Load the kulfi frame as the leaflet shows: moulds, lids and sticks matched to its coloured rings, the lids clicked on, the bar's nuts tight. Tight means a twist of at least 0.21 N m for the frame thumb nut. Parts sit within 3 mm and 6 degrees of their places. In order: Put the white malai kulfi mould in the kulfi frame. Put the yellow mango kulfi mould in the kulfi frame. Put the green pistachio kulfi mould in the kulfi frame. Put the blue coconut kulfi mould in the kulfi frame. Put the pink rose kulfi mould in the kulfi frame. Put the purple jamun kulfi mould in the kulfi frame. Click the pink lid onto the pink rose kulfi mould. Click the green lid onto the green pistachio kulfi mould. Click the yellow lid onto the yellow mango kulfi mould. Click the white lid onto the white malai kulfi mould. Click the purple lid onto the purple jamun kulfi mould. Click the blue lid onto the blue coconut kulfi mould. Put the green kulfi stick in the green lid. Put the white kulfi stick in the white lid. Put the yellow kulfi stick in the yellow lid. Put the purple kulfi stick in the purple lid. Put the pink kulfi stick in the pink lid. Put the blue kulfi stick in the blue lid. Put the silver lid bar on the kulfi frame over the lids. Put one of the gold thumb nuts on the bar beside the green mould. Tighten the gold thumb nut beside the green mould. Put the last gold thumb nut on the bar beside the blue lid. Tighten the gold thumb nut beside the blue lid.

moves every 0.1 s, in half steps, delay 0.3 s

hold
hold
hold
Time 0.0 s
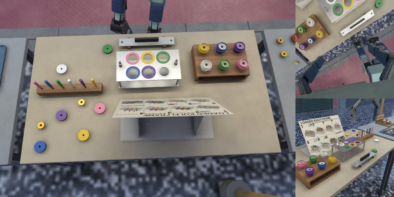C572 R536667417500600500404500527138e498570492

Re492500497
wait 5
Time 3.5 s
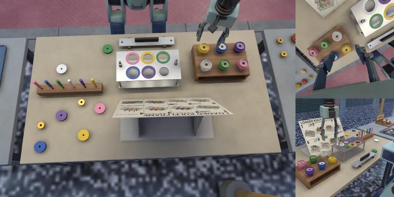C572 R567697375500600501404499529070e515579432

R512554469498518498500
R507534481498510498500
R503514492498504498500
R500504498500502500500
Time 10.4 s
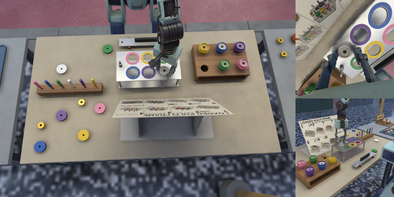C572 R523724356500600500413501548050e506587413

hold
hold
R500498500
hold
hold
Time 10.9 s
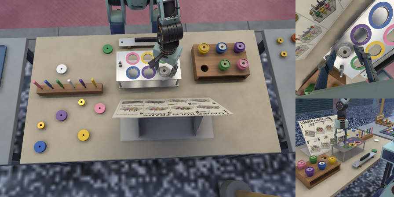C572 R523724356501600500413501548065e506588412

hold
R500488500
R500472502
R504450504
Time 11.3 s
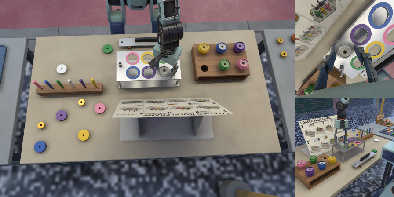C572 R523724356500600500413501548063e506588413

R511438507500500500508
R530452520
R553474534
R572496546
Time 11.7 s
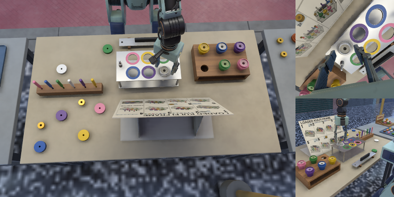C572 R524716357501600499413501549063e505585416

R581508554
R585514555
R585514555
R583512554
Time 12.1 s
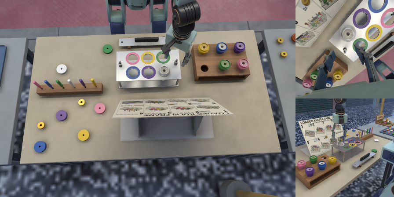C572 R536712365500600500413501549071e508581423

R583512556
R583512554
R576512548
R559508537
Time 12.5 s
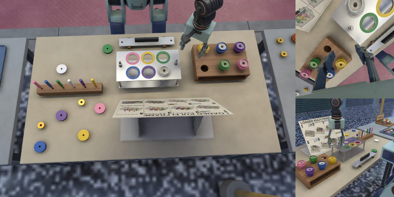C572 R557715378500600500413500549071e519582428

R536506525
R517502511
hold
hold
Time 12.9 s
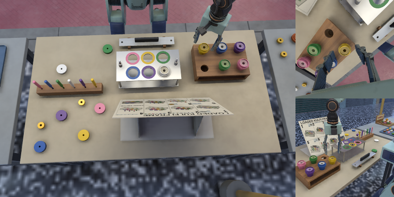C572 R569717386500600500413500549071e524583430

hold
R500506500
R500516502
R498526502
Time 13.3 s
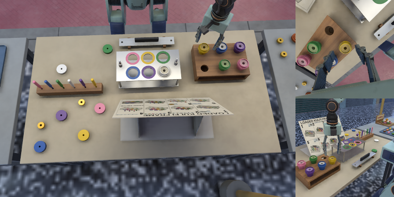C572 R571717387500600500413501548071e525584430

R498532504
R500532502
R500526502
R500518500
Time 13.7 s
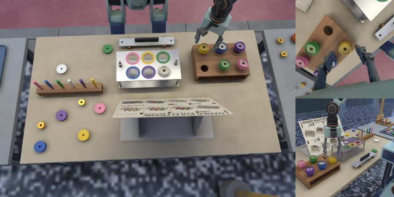C572 R571721387500600500413500549071e527585429

R500512500
hold
hold
R500500500500498500472
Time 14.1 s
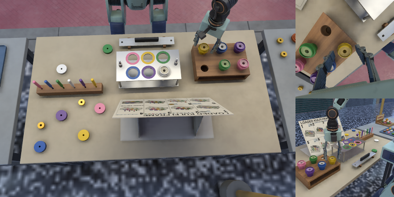C572 R571726388500600500413501549071e529587427

hold
hold
hold
hold
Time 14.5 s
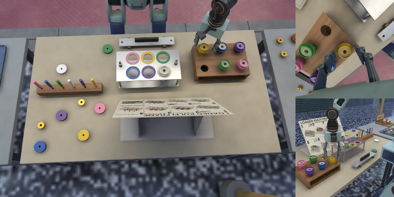C572 R571727388501600500412501548063e529588426

hold
R500500500500502500492
hold
hold
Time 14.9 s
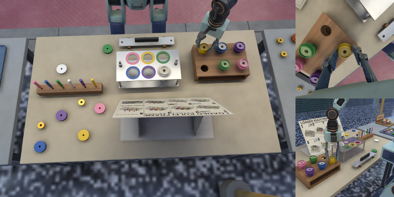C572 R571727388500600500412501548050e529588426

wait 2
R500488500
R500472500
R498446500
R500428500
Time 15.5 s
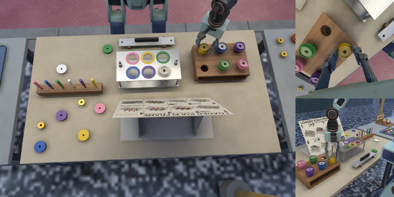C572 R571727388501600500413501549050e530588426

R498416500
R494418500
R477432494
R455450490
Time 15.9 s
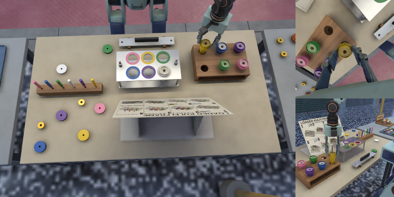C572 R571716388501600500413501548050e525583431

R426472484
R408486479
R398496478502502502500
R396496476
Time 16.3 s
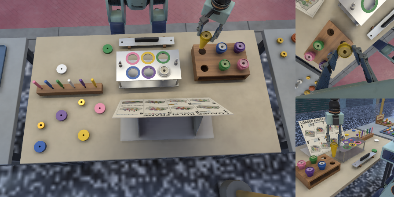C572 R565701387501600500413501548050e516577438

R396496476500502502500
R394496478
R396496478
R398496476500502502500
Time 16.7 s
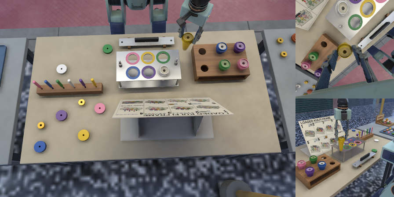C572 R544699382501600500413500549050e507574440

R402496478
R408496479500502502500
R431496485
R457496489
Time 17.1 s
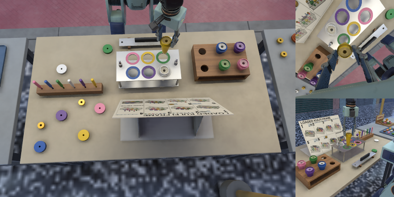C572 R521698377501600500413500550050e500572442

R482498495
R496500498
hold
hold
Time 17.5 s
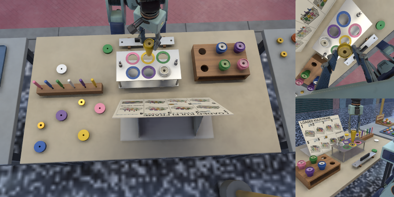C572 R505697374500600500414500551050e496572442

R500514500
R500532500500502498500
R500556500
R500572500
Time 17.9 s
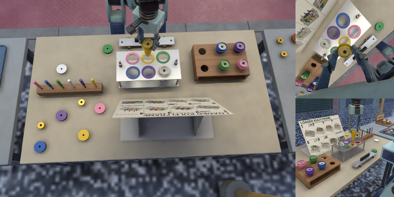C572 R504697373500600500414500551050e496572442

R502578500498500500500
R502572500
R500558502
R500542500
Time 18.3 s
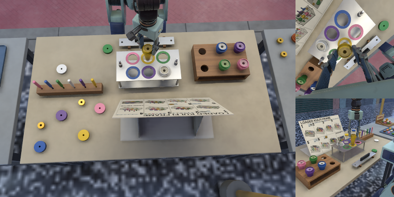C572 R504709373500600501414500552050e498575433

R500524500
R500514500
hold
hold
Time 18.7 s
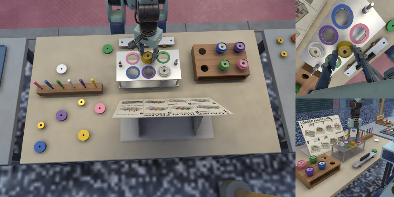C572 R505723373500600500414500552050e500580423

R500502500500500500514
R500502500500500500512
hold
hold
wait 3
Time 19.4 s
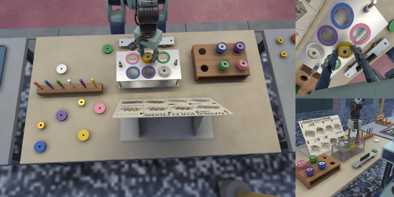C572 R505724373500600500414500552050e500580422

hold
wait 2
R500486500
R500468500
R506448502500498500500
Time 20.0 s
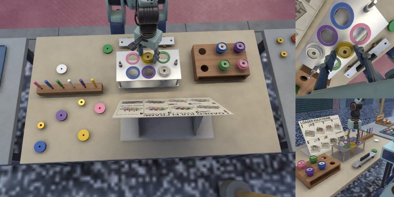C572 R505724373500600500414500552062e500580422

R518438501500492500508
R544452504500482500500
R573476506500474500500
R595496509500466502500
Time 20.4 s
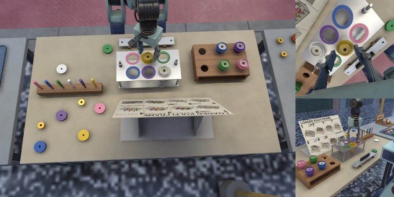C572 R505718373500600499414501551062e500577428

R605506510502462502500
R609510509502460500500
R607510510500462498500
R609510511500462498500
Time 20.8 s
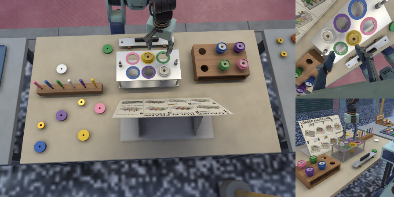C572 R519711375500600499406500534070e503576432

R611508511500460498500
R607508504500460498500
R598508494500464498500
R593508483500466498500
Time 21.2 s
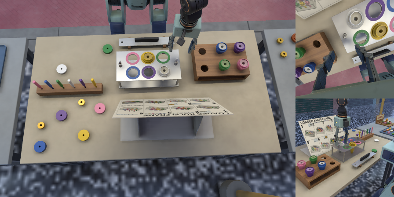C572 R543713377500600500400500505070e512579429

R586506473500468498500
R586506467500468498500
R584506467498468498500
R582504467498468498500
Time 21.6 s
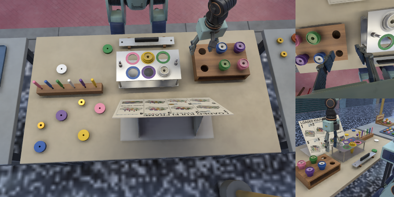C572 R566715376500600500403500477070e521585423

R574504470500472500500
R556504477500480500500
R535502487498486498500
R516500495
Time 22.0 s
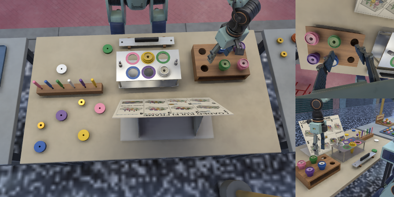C572 R584716369500600500411500454070e530595416

R504500498
hold
hold
hold
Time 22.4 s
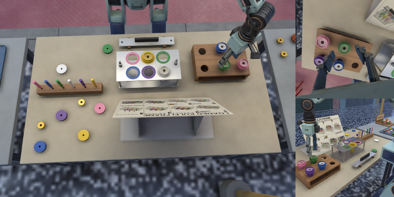C572 R593717365500600500417500444070e534600413

hold
R500506502
R500512504
R500524506
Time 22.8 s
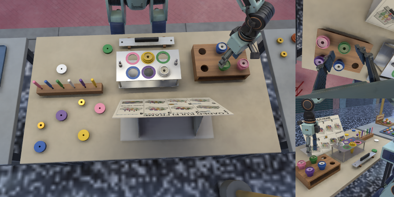C572 R593717365500600500417500444070e534600413

R500532504
R500534502
R500530502
R500522502
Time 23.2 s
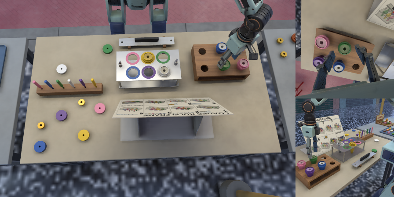C572 R593720366500600500417500444070e535601413

R500514500
hold
R500502500
R500500500500500500473
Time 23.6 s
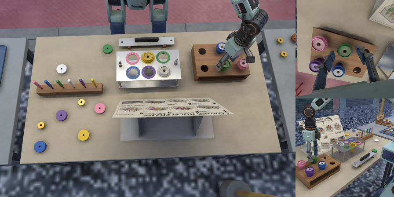C572 R593726366500600500417500444070e536604411

hold
hold
hold
hold
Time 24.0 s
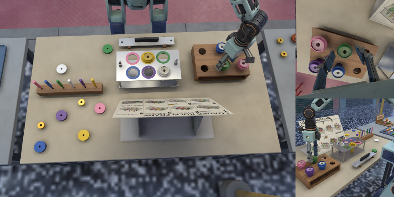C572 R593727366500600500417500444067e537604411

hold
R500500500500500500492
hold
hold
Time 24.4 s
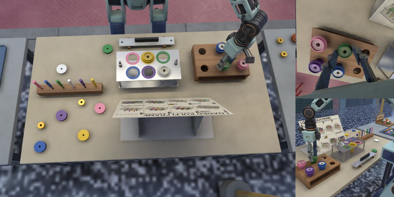C572 R593727366500600500417500444050e537604411

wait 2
R500486500
R500470500
R500446500
R500424500
R498412502
R492416503
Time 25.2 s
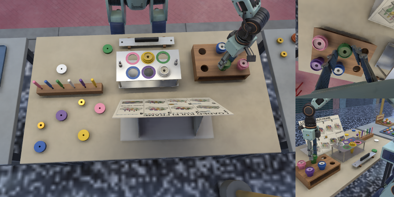C572 R593723366500600500417500444050e536603412

R471434510502496500500
R448452522502494500500
R422474534500492502500
R407490541500490502500
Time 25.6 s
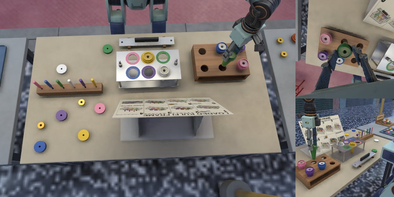C572 R592704367501600500417500444050e531595417

R401498540502490502500
R404496532502490502500
R411496519502492502500
R422496506500492502500
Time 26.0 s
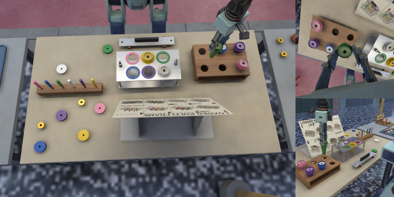C572 R574700375501600499421500438050e519584425

R425498496500492502500
R427496494500494502500
R427496492500494500500
R427496492500494500500
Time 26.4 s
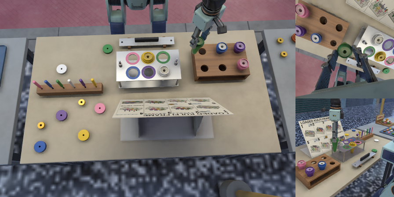C572 R553699378500600500426500433050e507576433

R427496492502492502500
R431496491502492502500
R431496491500494502500
R435496493500496500500
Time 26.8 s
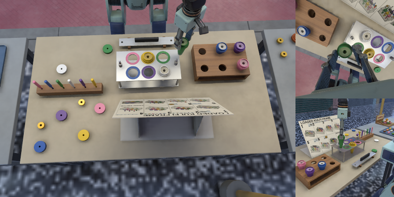C572 R539698376501600500429500430050e502574436

R453496494500496500500
R470498496
R486500499500498502500
hold
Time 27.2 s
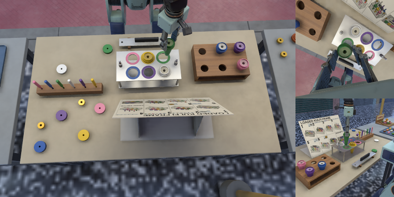C572 R525697375501600500432501427050e497573438

hold
hold
R502514500
R502532500
R504556498
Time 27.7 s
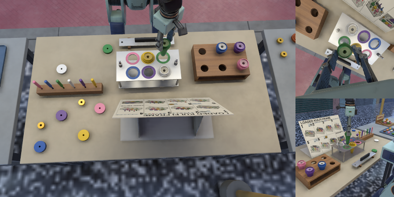C572 R522697374500600500433500426050e496572439

R504574500
R502580500
R500572500
R500558500
